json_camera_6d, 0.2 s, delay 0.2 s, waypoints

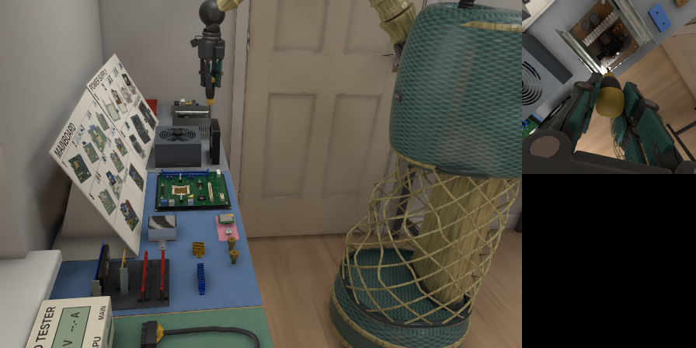R -178 -327 1555, -7 89 45, 72 -27 64, 28. Base. Camera 638, 7 -89 -45
{"arm": {"position": [-0.178, -0.327, 1.555], "rotation": [-0.685, -0.375, 0.624, 0.725, -0.267, 0.635], "gripper": 0.028}, "base": [0.000, 0.000, 0.000]}

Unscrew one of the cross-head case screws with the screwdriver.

{"arm": {"position": [-0.177, -0.329, 1.555], "rotation": [-0.273, -0.454, 0.848, 0.959, -0.064, 0.274], "gripper": 0.000}, "base": [0.000, 0.000, 0.001]}
